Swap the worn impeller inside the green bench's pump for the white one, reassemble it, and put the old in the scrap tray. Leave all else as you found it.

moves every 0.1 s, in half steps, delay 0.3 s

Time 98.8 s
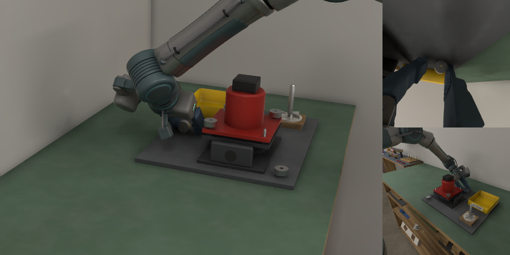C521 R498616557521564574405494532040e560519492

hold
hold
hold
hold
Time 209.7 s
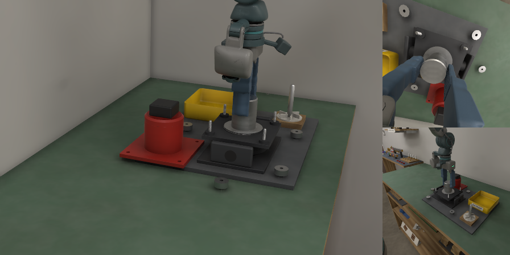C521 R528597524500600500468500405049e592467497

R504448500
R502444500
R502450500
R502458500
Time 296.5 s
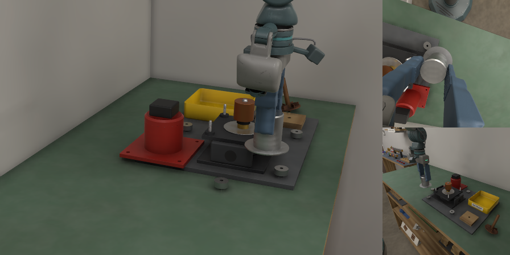C521 R534590488500600499468500405049e600457479

R487438586
R487446578
R489458566
R493484552
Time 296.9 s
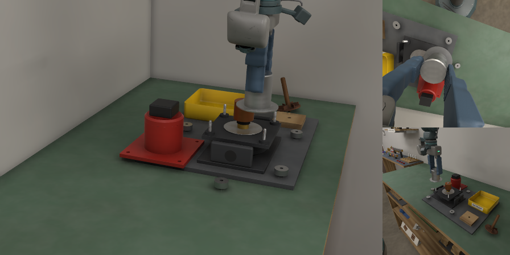C521 R531577507500600499468500405049e604455486

R495512538
R498540520
R500556506
R502552500
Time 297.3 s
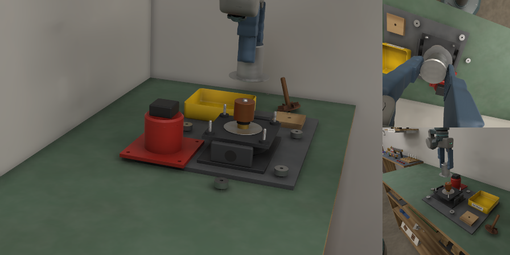C521 R528569522500600500468500405049e605456491

R502538498
R504526500
R504518500
R504508500
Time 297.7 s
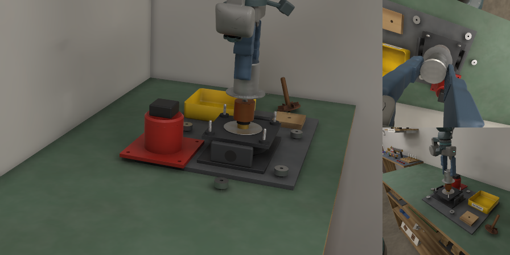C521 R527579524501600500468500405049e600460494

hold
R502496500
hold
R502498500
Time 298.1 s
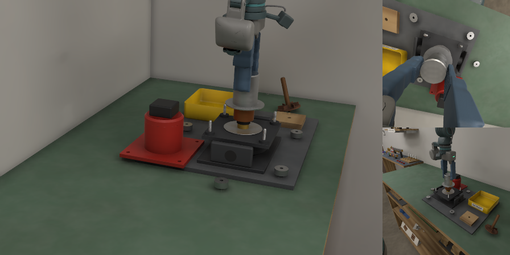C521 R528584524500600500468500405049e598462495

R502510500
R502526500
R504536498
R504536498
R504530500
R502522500
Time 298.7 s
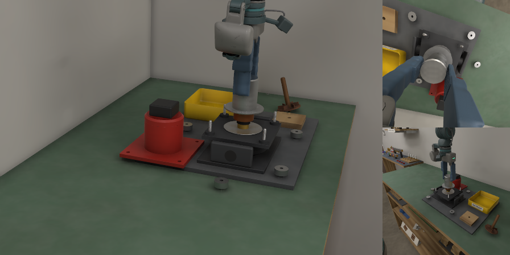C521 R528587524500600500468500405049e596463496

R502518500
R502514500
R502506500
hold
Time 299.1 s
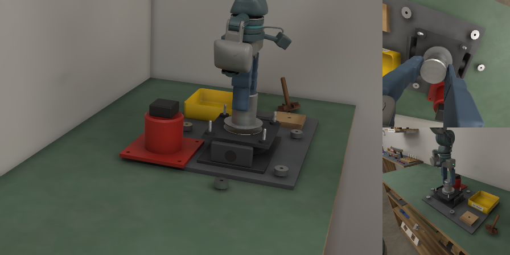C521 R528595524500600500468500405049e593466497

hold
R502502500500500502513
hold
hold
hold
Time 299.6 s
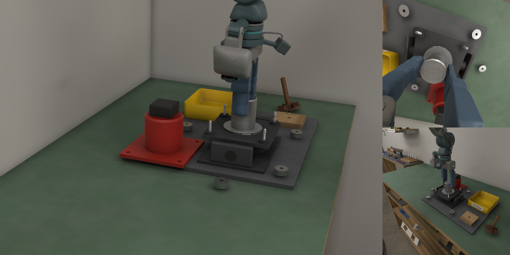C521 R528597524500600500468500405049e592467497

R504494498
R502490496
R502492494
hold
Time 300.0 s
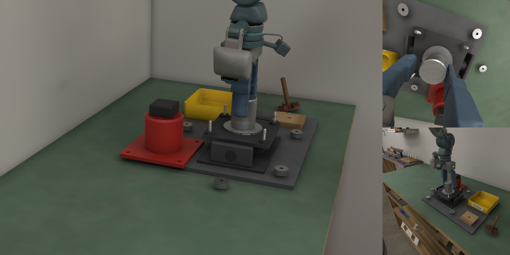C521 R527597524500600500468500405062e592467497

hold
R502496500
hold
R502488500
R502472500
R502458500
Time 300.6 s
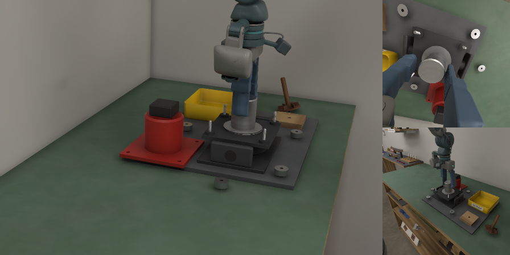C521 R527597523500600500468500405062e592467497

R504452500
R496460500500498498500
R480474500
R456490497
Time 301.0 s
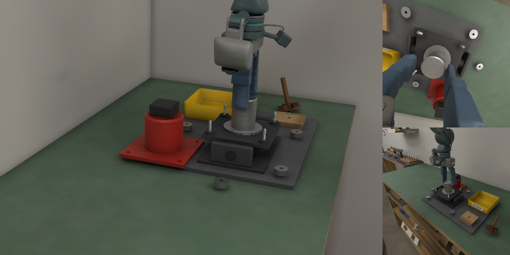C521 R527592523499600500468500405062e595464496

R434500495
R414504493
R400508492
R394508492
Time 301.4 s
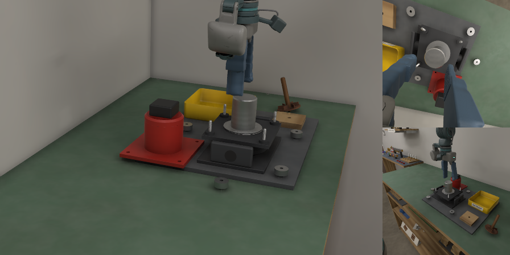C521 R523586523500600500468500405062e594465495

R398508492
R416506493
R440504495
R466500499
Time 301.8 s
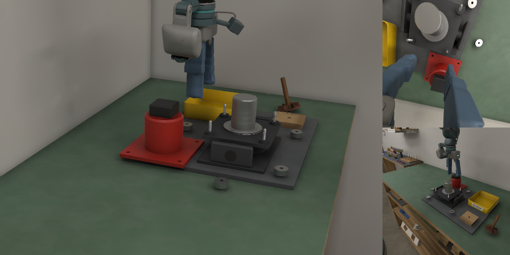C521 R502588522501600500468500405062e581478495

hold
R500496500
hold
hold
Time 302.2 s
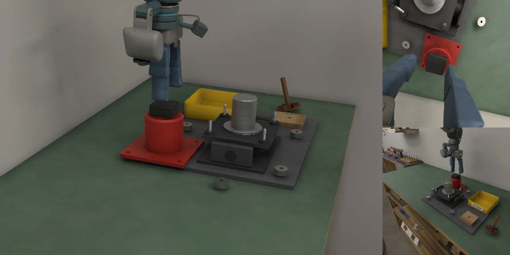C521 R487590521501600500468500405062e572490495

R502510500
R502522500
R504530500
R504528500500500502500
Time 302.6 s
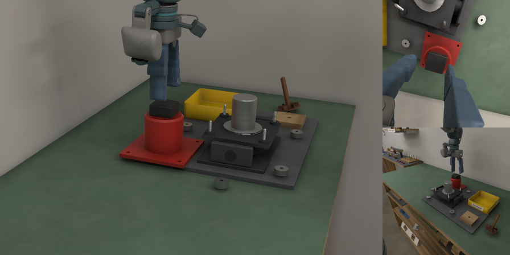C521 R487589521500600500468500405062e572490495

R504524500
R504518500
R504508504
R504500506
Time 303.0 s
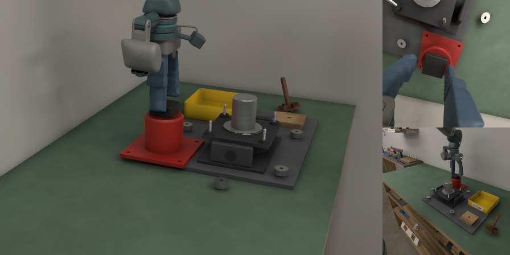C521 R487596521500600500468500405062e571493496

hold
hold
R504498500500500500460
R504498500500500500460
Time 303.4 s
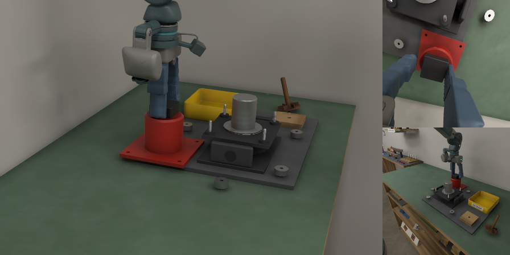C521 R487598521500600500468500405062e571494496

R504496500500500500460
R502496500500500500460
R502496500500500500490
R502496500500500500490
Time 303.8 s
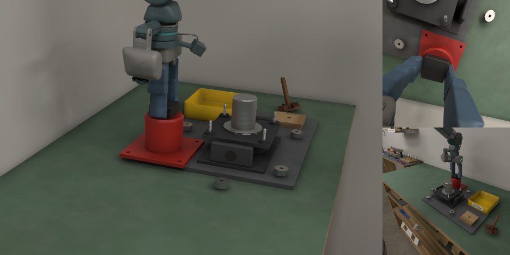C521 R487599522500600500468500405048e571494496

R502494500500500500490
R502490500
R502484500
R502478500
R504474502
R504476502
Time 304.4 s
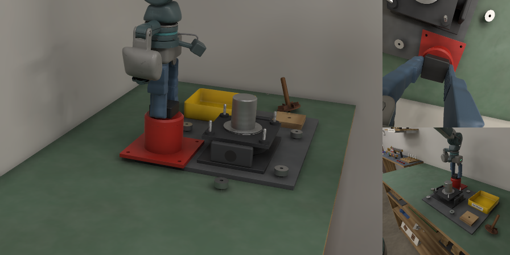C521 R487599522500600500468500405047e571494496

hold
R504480500
hold
hold
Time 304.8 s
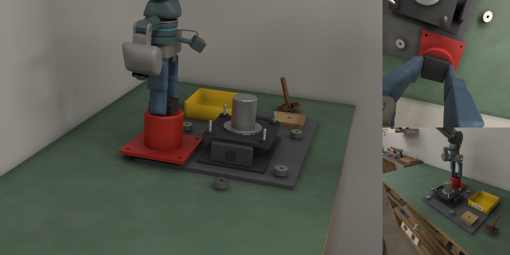C521 R487597522500600499468499405047e571493496

R504472500
R502454500
R502428502
R506414502
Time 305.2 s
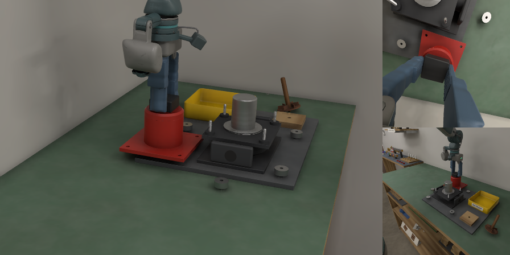C521 R487595522500600499468499405047e572492496

R506406502
R510408500
R522414502
R540422503
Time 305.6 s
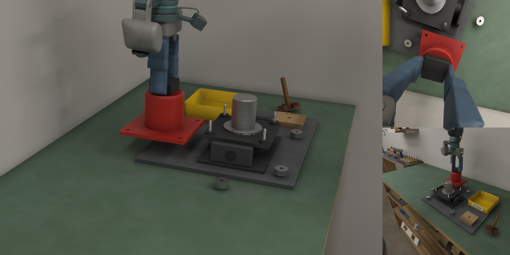C521 R487584522500600499468499405047e574488496

R560436505
R574452505
R582464505
R588470505
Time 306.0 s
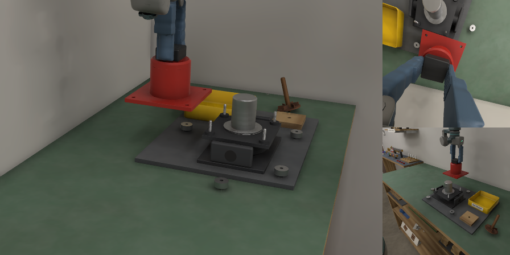C521 R491568522500600499468499405047e580478494

R590472507
R588474507
R576478505
R564486505
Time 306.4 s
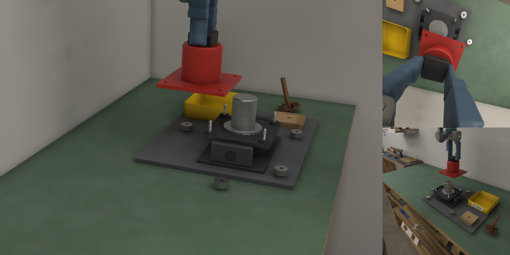C521 R507561523499600499468499405047e593464493

R548506505
R534526503
R520534500
R508530500
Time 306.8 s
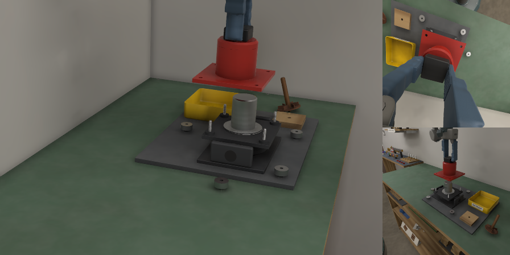C521 R523559524499600499468499405047e605456491

R504522500
R502512500
R502500500
hold
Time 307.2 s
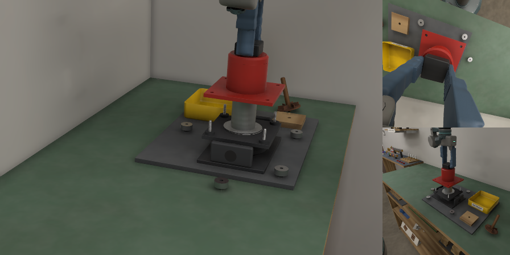C521 R528567524500600499468499405047e605456492

hold
R504502500
R504516502
R506524502
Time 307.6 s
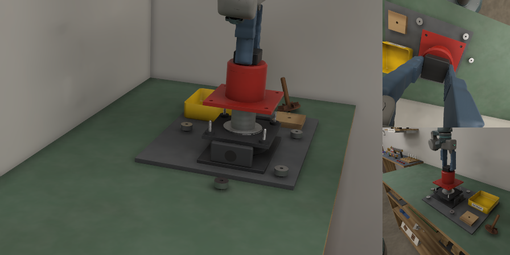C521 R528570524500600499468499405047e604457493

R506530500
R504522502
R502506502
R504502498
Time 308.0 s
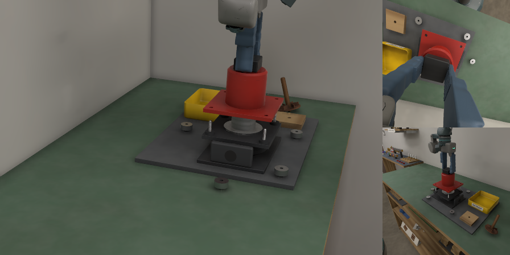C521 R528576524500600499469499405047e602458493

R504502498
R504498500
hold
hold
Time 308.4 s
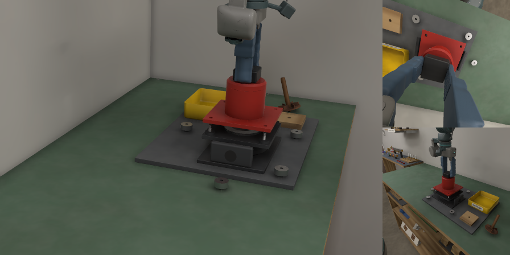C521 R528580524500600499468499405047e600459494

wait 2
R502496500
R502502500
R504506500
R504506500
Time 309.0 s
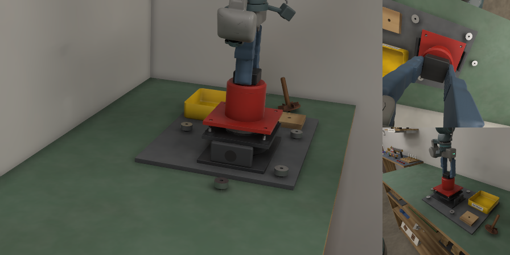C521 R528581524500600499468499405047e600460494

R504504502
R502502502
R502498500
R502496500502500500500
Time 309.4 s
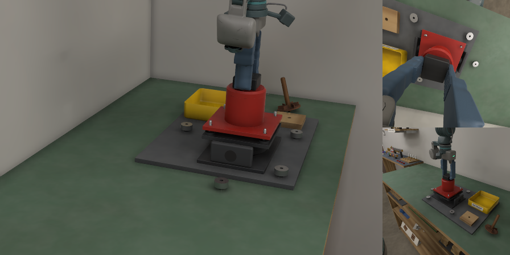C521 R528584524500600499468499405047e599461495

hold
hold
R504504500500500500511
hold
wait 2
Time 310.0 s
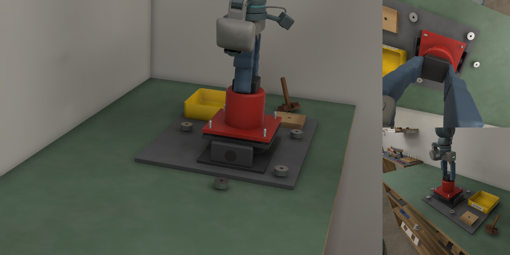C521 R528585524500600500468500405047e598462495

hold
hold
R502496498
R502492496
R502490496
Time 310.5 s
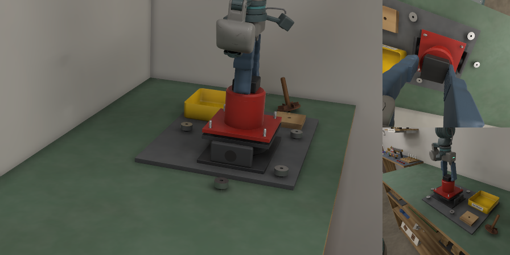C521 R528585524500600500468500405058e598462495

R502494496
hold
R502498500
hold
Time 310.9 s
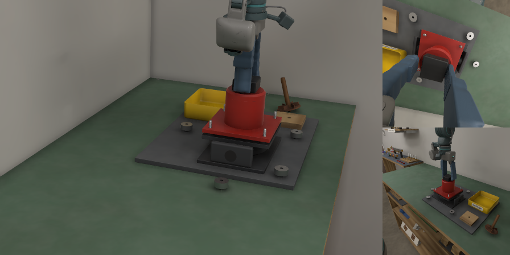C521 R528584524500600500468500405058e598461495

R504488500
R504474500
R504458500
R504450498
R508456490500502500480
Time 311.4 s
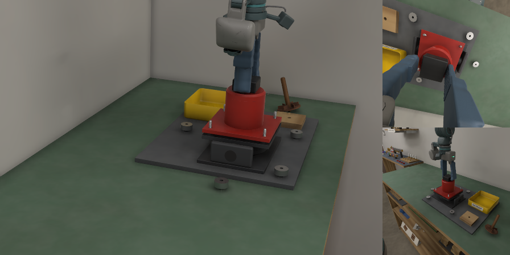C521 R528584524500600500468500405058e598461495

R518472476500506500500
R531492458500510500500
R541508443500516500500
R549520431500520500500
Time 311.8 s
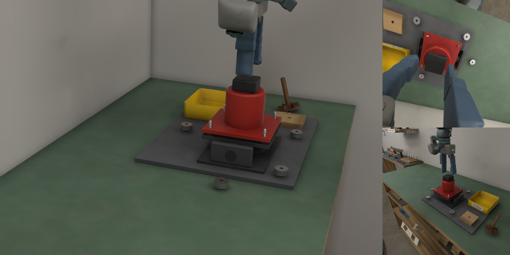C521 R528575523500600500468500405058e602458493

R553526423500520500500
R551536427500518500500
R545552437498516500500
R533570457498512500500
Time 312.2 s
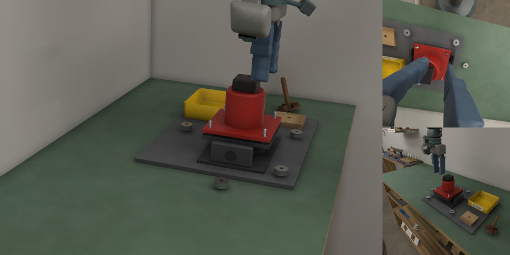C521 R536576511500600500458500409038e608453487

R518584476498508500500
R508590490
R504592498
R502578500
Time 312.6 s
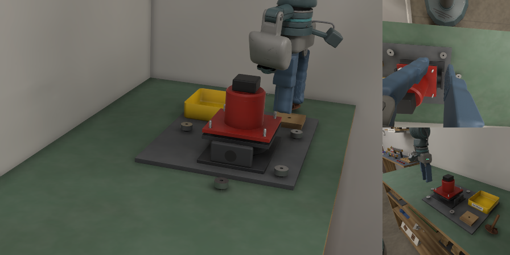C521 R545588498500600500447500415038e607453483

R504556500
R504530500
R504510500
hold
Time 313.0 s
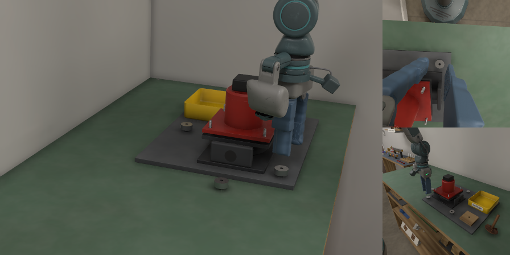C521 R545607497500600499446500416038e595462485

hold
R502512502
R502528502
R502534502
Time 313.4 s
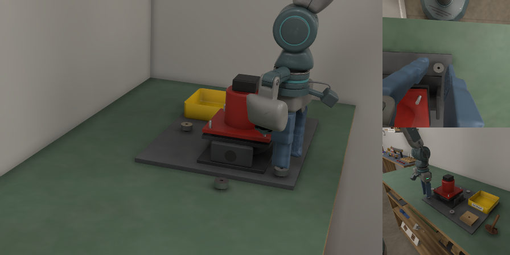C521 R546611497500600500446499416038e592464486

R504528502
R506516504
R506504506
R504498504
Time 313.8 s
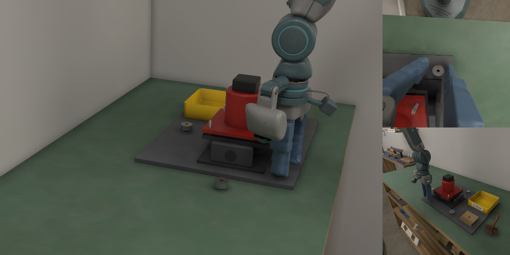C521 R546617497500600499446500416038e589467487

hold
hold
R502498500502500500462
hold
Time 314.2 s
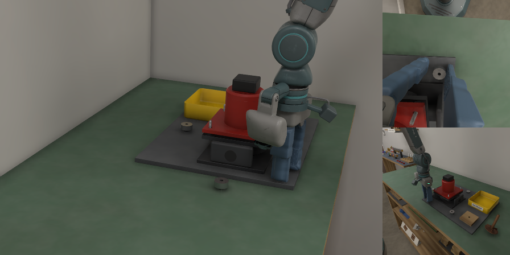C521 R546619498500600499446499416038e587469488

R502498500500500500500
hold
hold
hold
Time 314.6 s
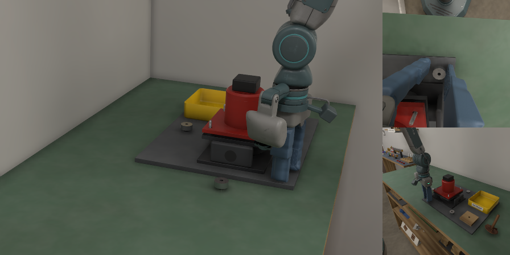C521 R546619498500600500446500416027e587469487

R504494500
R504488500
R502484500
R502482500
R502486500
